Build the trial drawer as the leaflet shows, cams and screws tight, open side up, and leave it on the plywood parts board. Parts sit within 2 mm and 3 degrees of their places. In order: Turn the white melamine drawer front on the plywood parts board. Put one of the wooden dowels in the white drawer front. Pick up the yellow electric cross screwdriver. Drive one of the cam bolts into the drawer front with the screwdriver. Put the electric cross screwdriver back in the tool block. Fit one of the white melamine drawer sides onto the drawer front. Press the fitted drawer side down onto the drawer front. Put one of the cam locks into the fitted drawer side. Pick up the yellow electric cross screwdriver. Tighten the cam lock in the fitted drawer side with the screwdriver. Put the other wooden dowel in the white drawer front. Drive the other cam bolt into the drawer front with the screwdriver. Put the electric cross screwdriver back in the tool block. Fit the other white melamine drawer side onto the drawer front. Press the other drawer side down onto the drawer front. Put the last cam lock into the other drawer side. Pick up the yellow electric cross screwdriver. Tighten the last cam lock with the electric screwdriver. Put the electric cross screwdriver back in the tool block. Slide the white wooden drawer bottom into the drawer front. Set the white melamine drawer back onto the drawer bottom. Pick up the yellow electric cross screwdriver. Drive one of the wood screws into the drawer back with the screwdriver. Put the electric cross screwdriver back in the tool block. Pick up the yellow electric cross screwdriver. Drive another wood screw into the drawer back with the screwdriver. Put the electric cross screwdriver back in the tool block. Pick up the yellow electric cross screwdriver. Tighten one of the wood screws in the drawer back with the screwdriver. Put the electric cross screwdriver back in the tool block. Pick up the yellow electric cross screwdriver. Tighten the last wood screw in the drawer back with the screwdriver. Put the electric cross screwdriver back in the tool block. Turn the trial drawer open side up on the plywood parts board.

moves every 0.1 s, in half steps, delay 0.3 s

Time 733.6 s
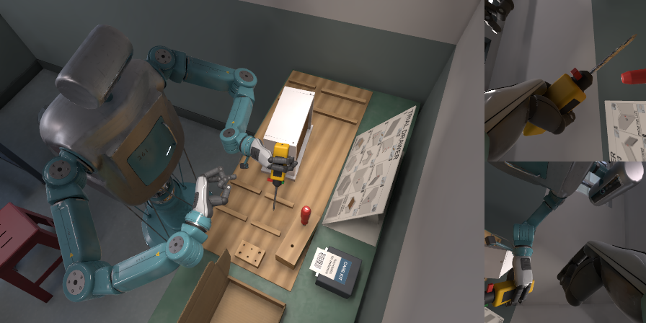C558 R481691354580525554459457581000t521544580i517547624m506544574e388707294 L523715381597522494490565575000t520458620i523449615m506461602e482728473

R547524558461482458500 L529470621466462530500e496494537
R547524558460484459500 L538484623463470535500e492488556
R544526559460484459500 L545504626458480539500e483488586
R539526552463484459500 L548514625453488538500e469484608
R523528536463482459500 L548520625453492538500e457472619
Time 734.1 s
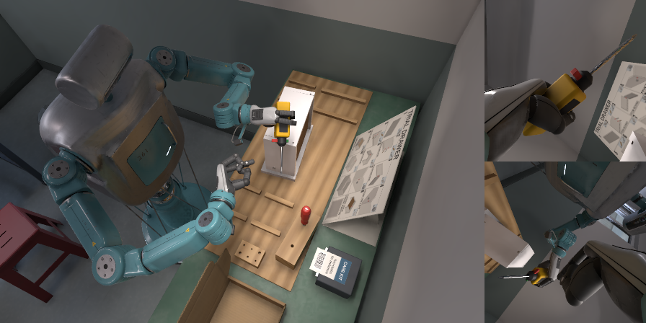C558 R493697369578515561438505578000t521544580i517547624m506544574e405706303 L526708413587548514451577540000t520458620i523449615m506461602e480730483

R505532521463482459500 L547520624453494538500e447458622
R490534507460484459500 L547522624453494538500e438440621
R480534500462484460500 L544520620454494536500e433422612
R478530497470486466500 L537514600462494529500e440414587
R482524497479488475500 L527510576469496522500
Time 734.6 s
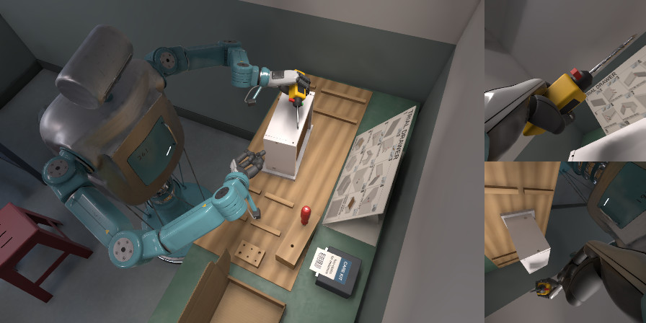C558 R499705380572509569438553558000t521544580i517547624m506544574e415702312 L538715446564577494423564504000t520458620i523449615m506461602e470724512

R486520495481490479500 L525508562474496519500e468468531
R487522498479490478500 L525512565479498519500e472532512
R484528498472488470500 L528528589486504520500
R485534504465484463500 L528544609497512515500
R497542518462482460500 L520558613515522506500
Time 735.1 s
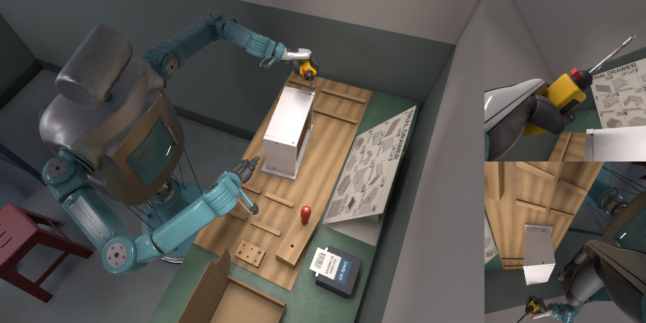C558 R494712379566507575452580534000t521544580i517547624m506544574e411703308 L546720468544585471410542485000t520458620i523449615m506461602e456706532

R516548533463482459500 L513566605531530498500
R536556550463482459500 L511572599538534495500
R547558561463484459500 L510568593539534493500
R554558566463484459500 L507558579533528494500
R552556564463486462500e547500558 L505542558527522497500
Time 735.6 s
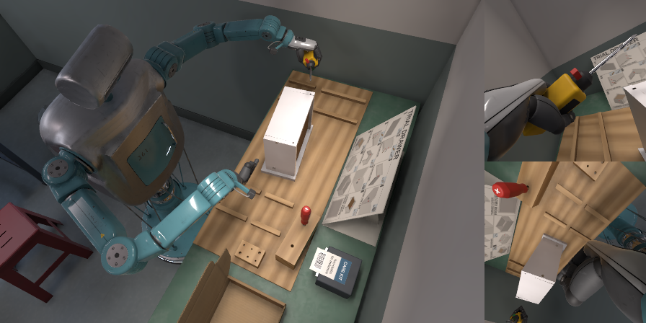C558 R494723385557511582481598500000t521544580i517547624m506544574e410703308 L551734495533591473407535505000t520458620i523449615m506461602e448717534

R545548554469488468500 L502522528516512499500
R533534540477492477500 L500504510
R517518522489496487500
R505506506 L498496499
hold
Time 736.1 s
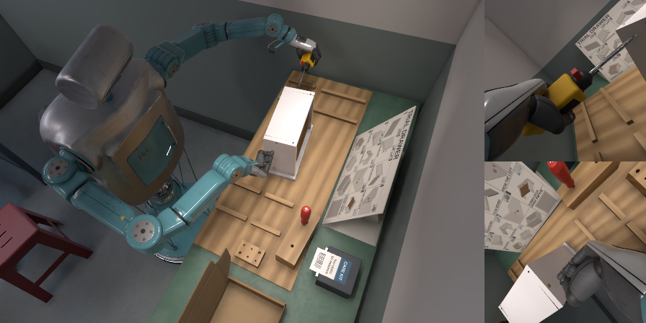C558 R507738401549519585517594469000t521544580i517547624m506544574e422705321 L553746511532594487411534531000t520458620i523449615m506461602e446718534

hold
R501498508 L497498490497502500500
R506498516 L494498481494504501500
R506498516 L492498480
R503498512 L493498485
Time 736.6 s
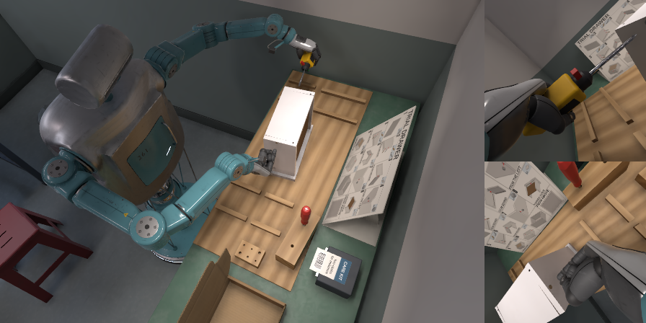C558 R508739403549520585520592467000t521544580i517547624m506544574e424705324 L553746511532594488411534531000t520458620i523449615m506461602e446718534

L496496492499500502500
R500500503 L500496497
hold
hold
L500500497
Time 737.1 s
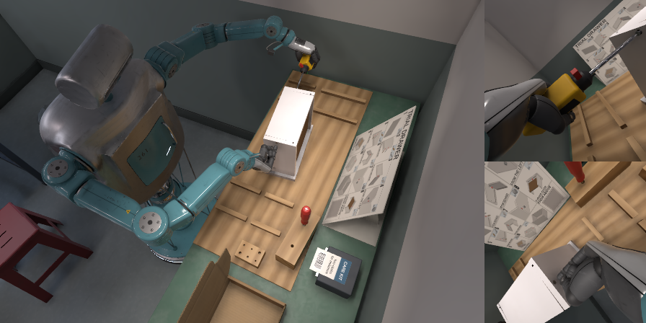C558 R509739406549520585520592467000t521544580i517547624m506544574e425705327 L551746507531594485411534532000t520458620i523449615m506461602e446719534

R500500503 L499502494
hold
hold
hold
hold
R500498500 L501498498
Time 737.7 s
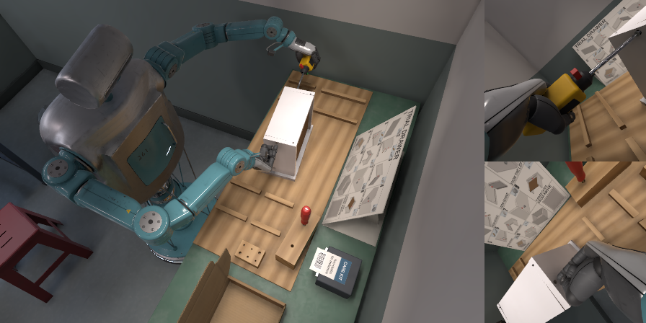C558 R509739406549520585520592467000t521544580i517547624m506544574e426705328 L552747506531594485411534532000t520458620i523449615m506461602e446718534

L501498496
R500500503
R500500503 L498498496
R500500503 L498498496
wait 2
Ri500502501
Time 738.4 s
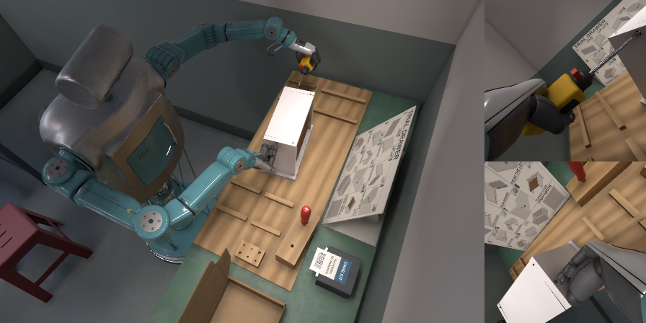C558 R509739407549520585520592467000t521544580i517547624m506544574e426705328 L552747506531594485411534532000t520458620i523449615m506460602e446718534

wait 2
Ri499502501 L500498500
R500500500 L500498503
L503498502
hold
Ri500501500 L501498498
L498498496
R500498503i500501500 L496498495
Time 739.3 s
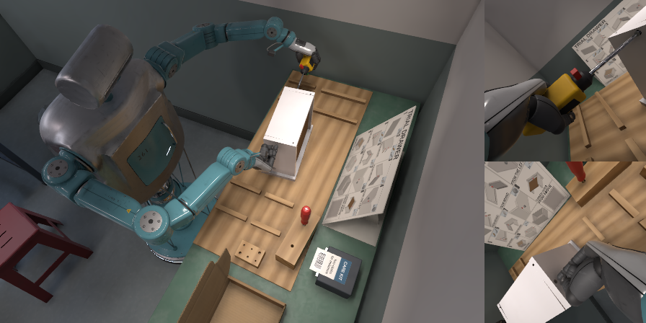C558 R509739407549520585520592467000t521544580i517548624m506544574e426705328 L552747506531594484412534532000t520458620i523449615m506460602e446718534

hold
R500498503
Ri500501500
hold
hold
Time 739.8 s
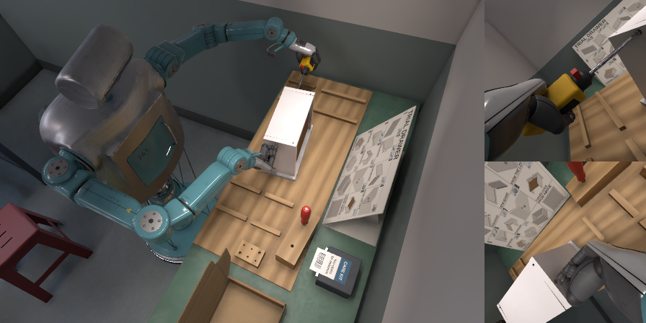C558 R510739407549520585520592467000t521544580i518546624m506544574e426705328 L552747506531594485411534531000t520458620i523449615m506461602e446718534

R499498502 L498496499
R498498499 L499496502
Ri499502501 L499496504
Ri499502501
L498498499
R500500503 L498500496
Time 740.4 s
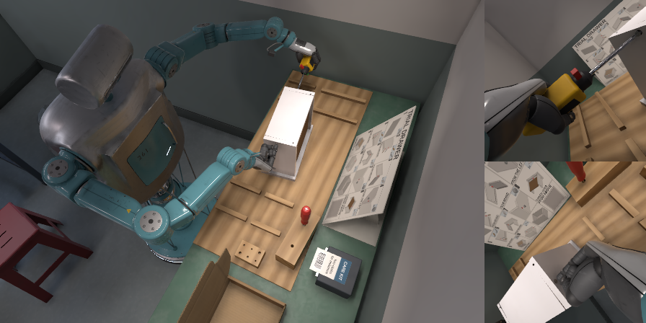C558 R509739407549520585520592467000t521544580i518546624m506544574e426705328 L552747506531594484411534532000t520458620i523449615m506461602e446718534

L497500493
R501500506
R501500508i500501501 L499498494
L497498493
Ri500502501
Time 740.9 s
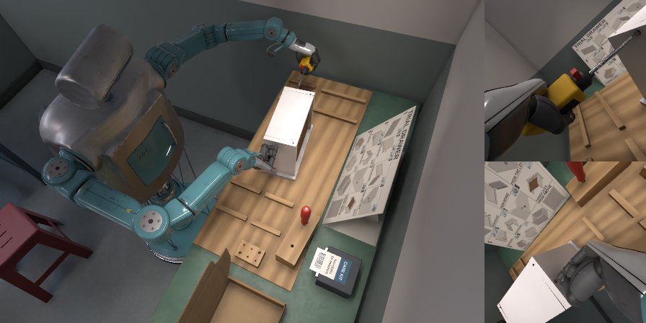C558 R509739407550520585520592467000t521544580i517547624m506544574e426705328 L552747506531594485411534532000t520458620i523449615m506460602e446719534

Ri499503501
hold
Ri499503501
R501500508
Ri499504501
